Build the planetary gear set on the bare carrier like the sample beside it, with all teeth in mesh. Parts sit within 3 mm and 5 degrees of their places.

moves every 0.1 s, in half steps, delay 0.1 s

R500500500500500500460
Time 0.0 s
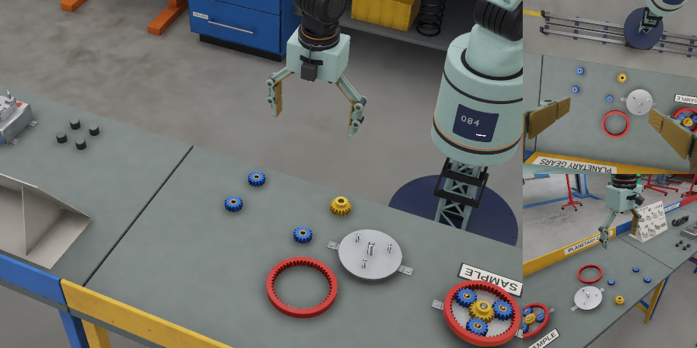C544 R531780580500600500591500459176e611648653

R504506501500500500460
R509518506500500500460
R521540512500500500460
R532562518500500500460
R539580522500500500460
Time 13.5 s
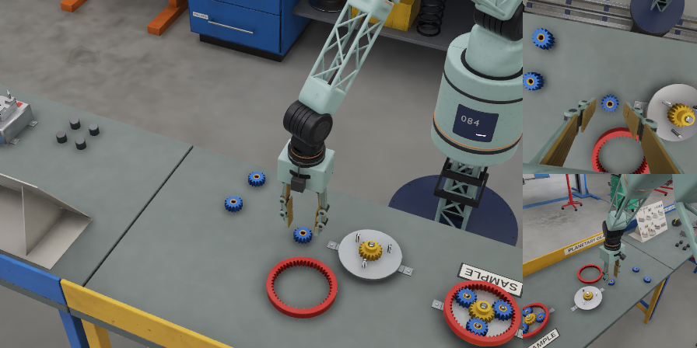C544 R527853568500600500592499461063e585683624

R500532500
R500536500
R500530500500502502500
R500518500
R500506500
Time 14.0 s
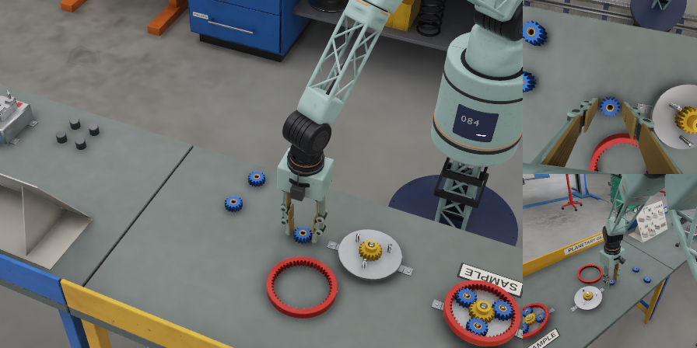C544 R527861568500600500592500460061e583688622

hold
R500500500
hold
R500502500500500500460
R500500500500500500460
R500500500500500500460
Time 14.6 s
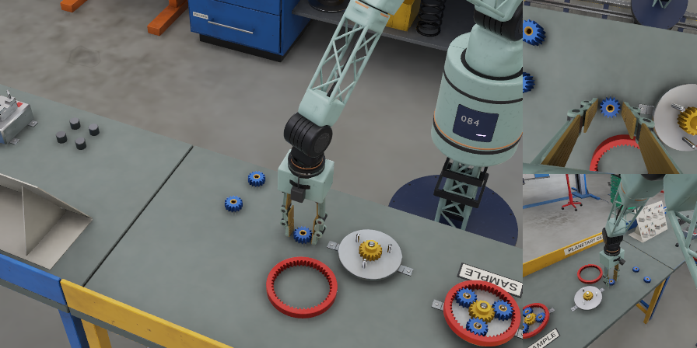C544 R526861568500600500592500460049e583688622

R500500500500500500460
R500500500500500500490
R500500500500500500490
R500498500500500500490
R500488500
R502472500
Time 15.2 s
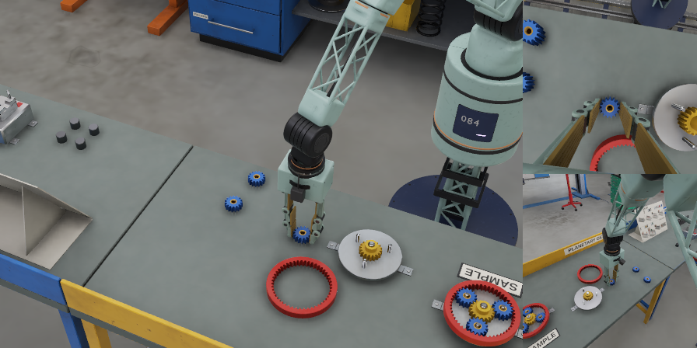C544 R526860568500600500592500460048e583687622

R504446497
R509426492500498500500
R528422478
R551436461502496498500
R569462447502496500500
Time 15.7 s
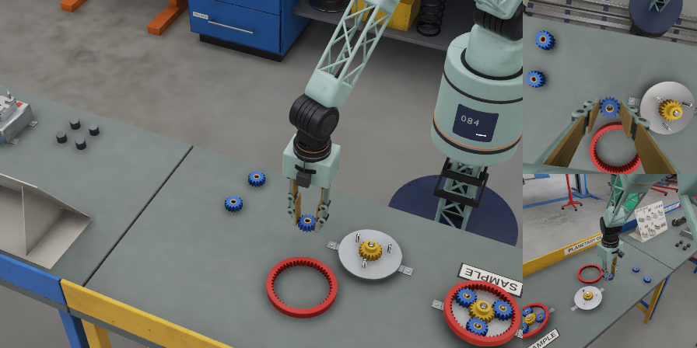C544 R533844563500600500592500462048e592677624

R575484439500496500500
R581496436500496498500
R581500436500496498500
R577500441500496498500
R572504444
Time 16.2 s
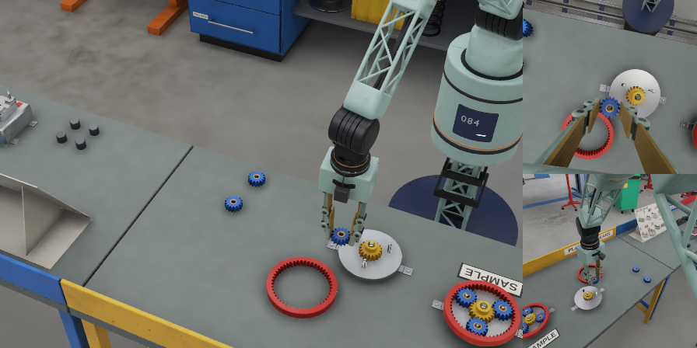C544 R553842547499600501594501465048e605676615

R560508455
R544516466498498498500
R525518481
R511516492
hold
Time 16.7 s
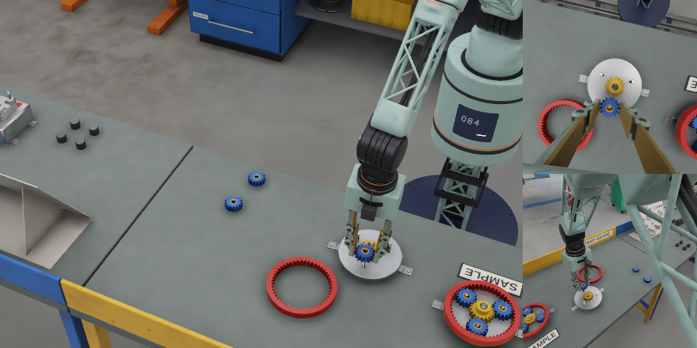C544 R564846539499600501594501466048e610678609

hold
hold
hold
R502506500
R502510498500498500500
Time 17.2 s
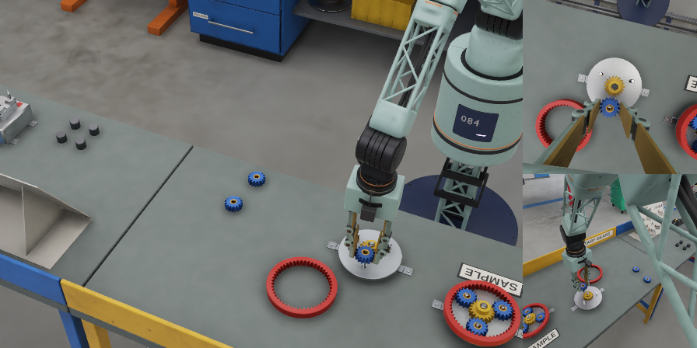C544 R564847539500600500594500466048e610679609

R502514498
R500512500
R500514500
R500514502
R500516500
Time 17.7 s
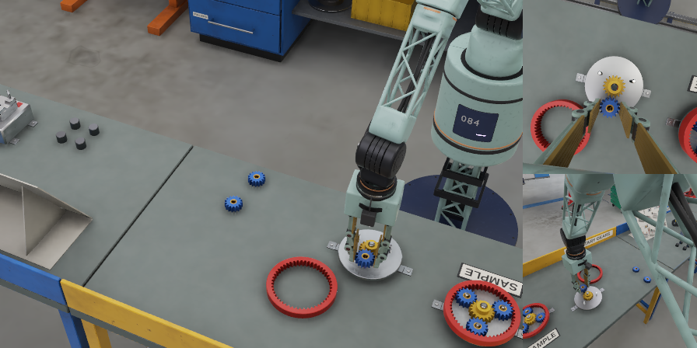C544 R564851538500600500594500467048e609681607

R500518500
R500518500
R500516500
R500510500
R500506500
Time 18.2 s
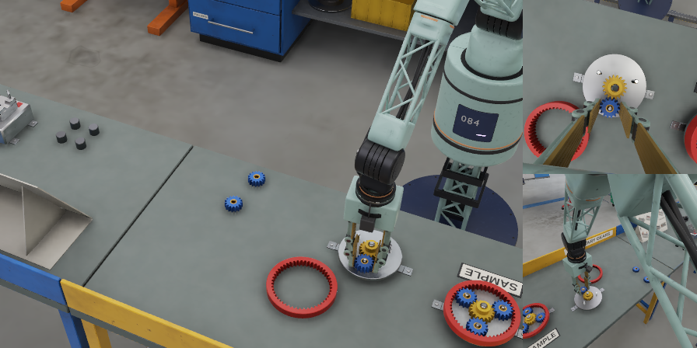C544 R564855538500600500594500467048e608683605

R500504500
hold
hold
R500500500500500500512
hold
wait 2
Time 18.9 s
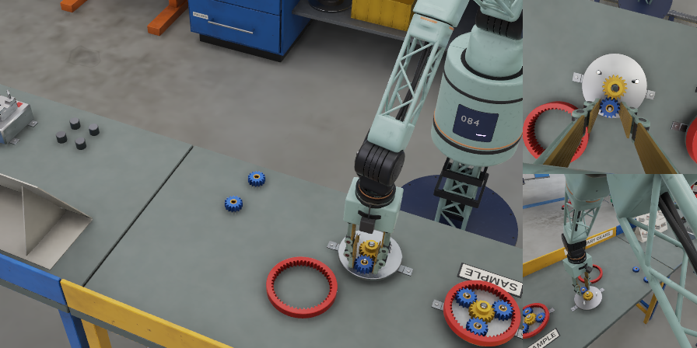C544 R564856538500600500594500467058e607684605

hold
hold
R500498500
R500488500
R498472502
R488448509
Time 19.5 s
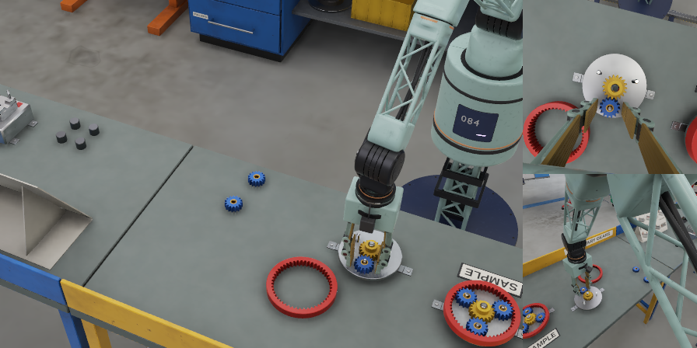C544 R564853538500600500594500467061e608682606

R472436520500498500500
R445450538500492498500
R421476553502488498500
R408494560502486498500
R409498562500486500500
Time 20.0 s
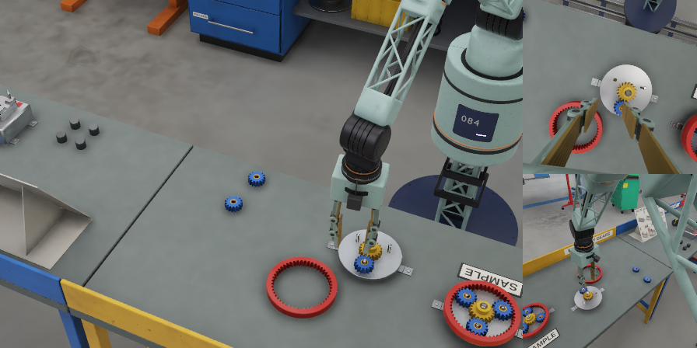C544 R551843548500600500596499473061e601677617

R409500562500486502500
R409500562502484502500
R409500562502484502500
R409500562501486504500
R411500564501486504500
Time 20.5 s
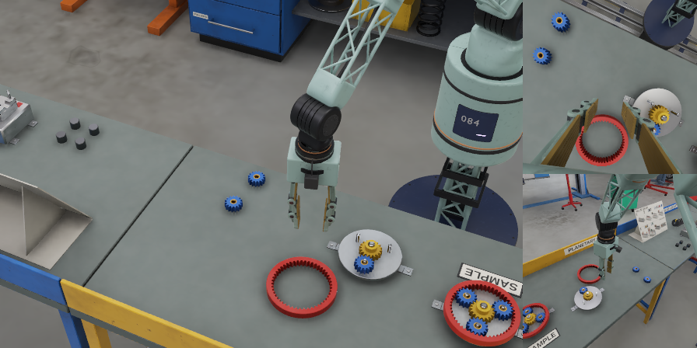C544 R526842564501600500599499488061e587679627

R411502562500486502500
R410502560500486502500
R411502562501484504500
R411500562503484504500
R410506560503486504500
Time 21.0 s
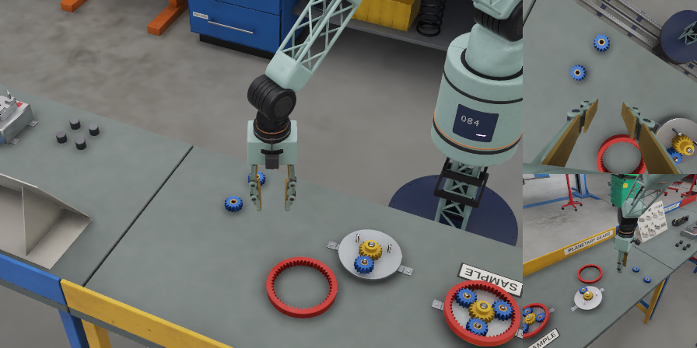C544 R502843581501600499600499502061e573684637

R412516557500486502500
R420522556500488502500
R436532544501492504500
R457540529501494504500
R479534515
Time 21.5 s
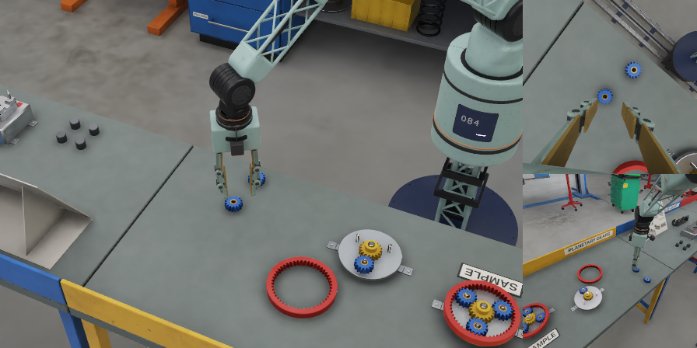C544 R481849595502600500599498513061e561694644

R491524506
R500510500
hold
hold
R500510498
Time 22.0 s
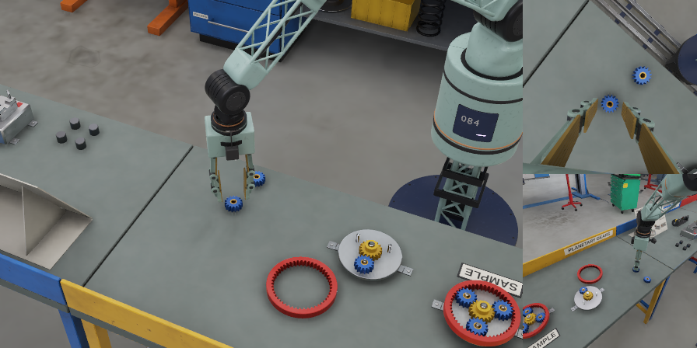C544 R480853596500600500599500514061e560695643

R500522498
R500534498
R500536500
R498530500
R498518500
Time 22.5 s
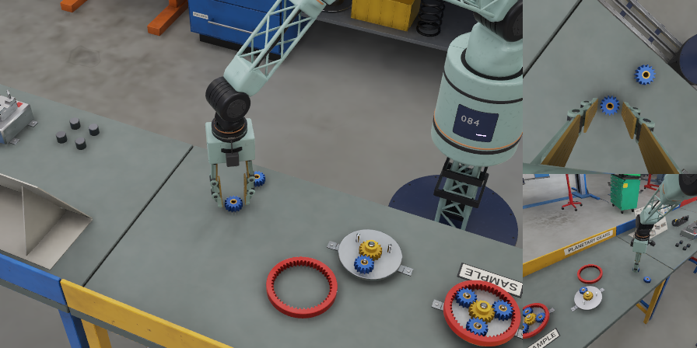C544 R480860596500600500599500513061e557700642

R500506500
hold
hold
hold
R500502500500500500460
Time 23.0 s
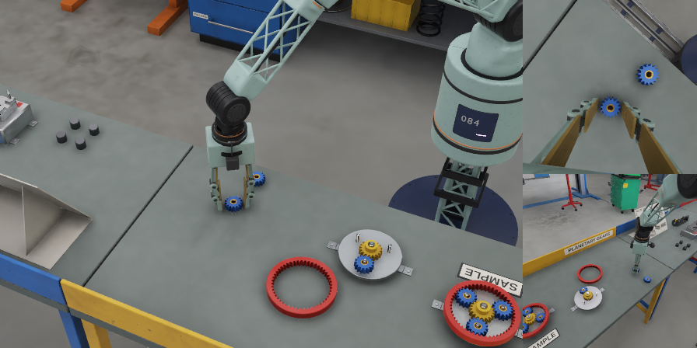C544 R480861596500600500599500513061e557700642

R500502500500500500460
R500500500500500500460
R500500500500500500460
R500500500500500500490
R500500500500500500490
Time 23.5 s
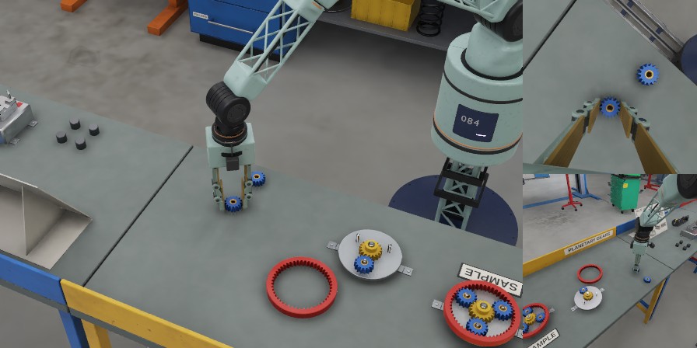C544 R480861596500600500599500513048e557700641

R500498500500500500490
R500486500
R502468500
R508438498500498500500
R517418492500494500500
R543420481500488500500
R569440469502484498500
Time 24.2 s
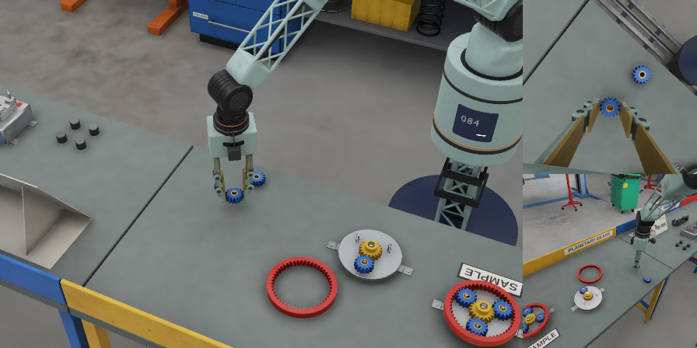C544 R484846594499600499598501518048e564689643

R592468460502480498500
R599488455502478498500
R601500454502478498500
R601500456502480498500
R601498456501480496500
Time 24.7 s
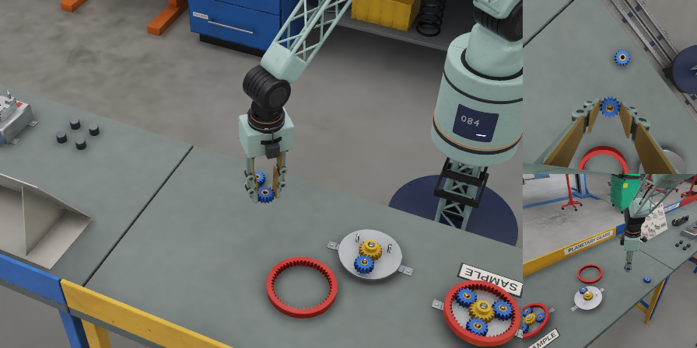C544 R510842583499600500593501536048e580678636

R601498454499478496500
R601498456499478496500
R601498456499480496500
R601498456499480496500
R599498455502478498500
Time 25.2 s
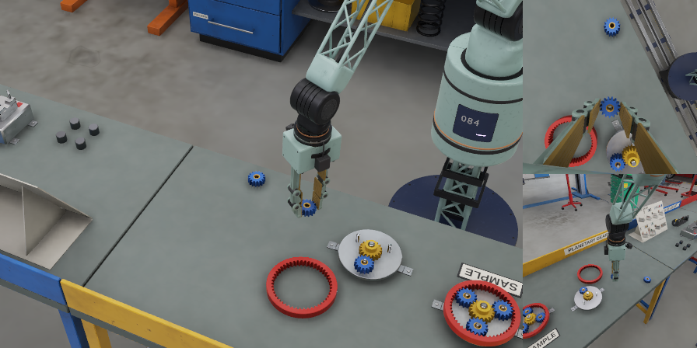C544 R537842571499600500584501554048e595672629

R599500457502480498500
R593502458499482496500
R578506465499486496500
R560514475499492496500
R536518484
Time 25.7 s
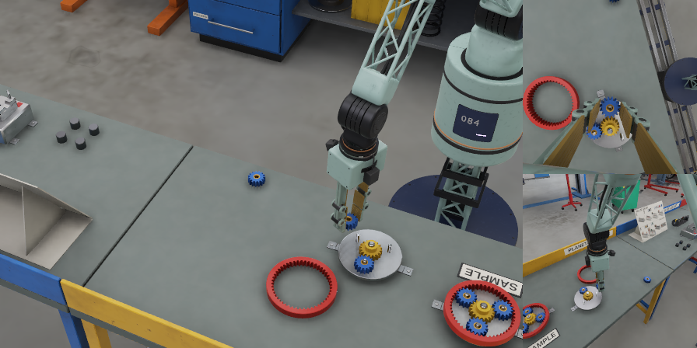C544 R558843561499600501576500565048e607669621

R515518493
R504510497
hold
R500496500500498500500
R500498500
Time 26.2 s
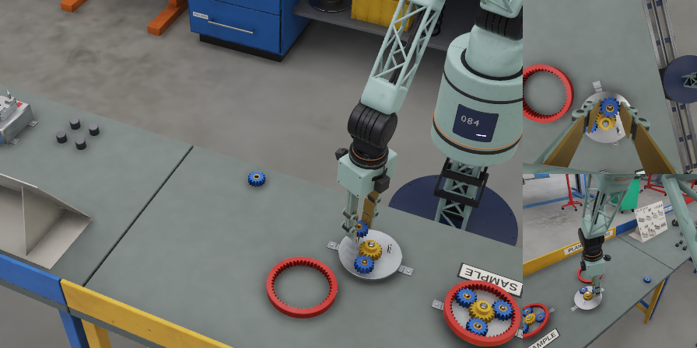C544 R562846560500600500575500566048e607671620

R500500500500500500500
hold
hold
R500504500
R500510500
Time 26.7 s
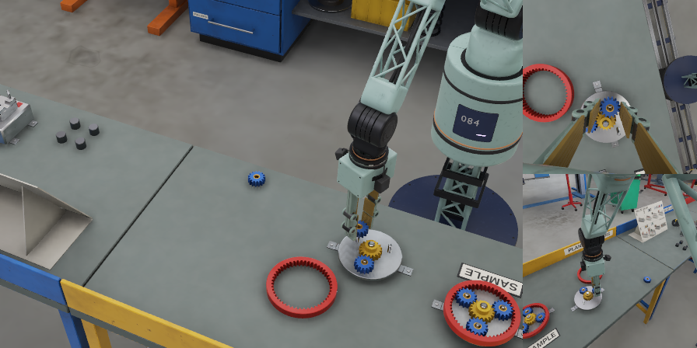C544 R562846560500600500575500566048e607671619

R500512500
R500512502
R500512502
R500514500
R500518500
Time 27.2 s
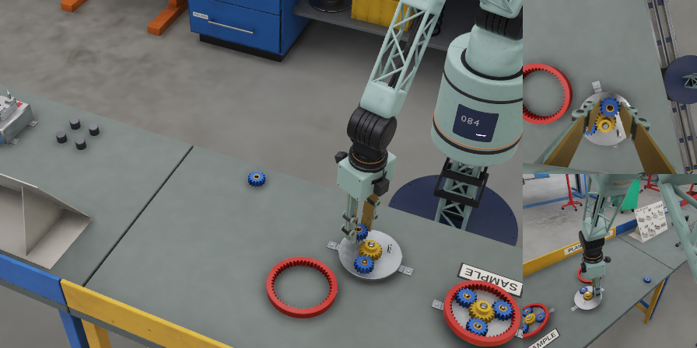C544 R562850560501600500575500566049e606673618

R500522500
R500518500
R500514500
R498512500500502500500
R498508502
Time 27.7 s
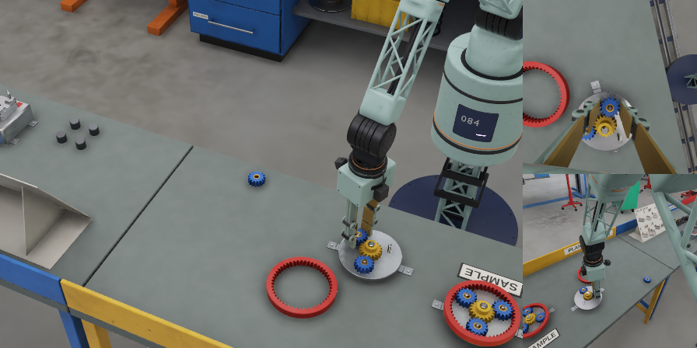C544 R562855560500600500575500566048e604676616

hold
hold
hold
R498500500500500500512
hold
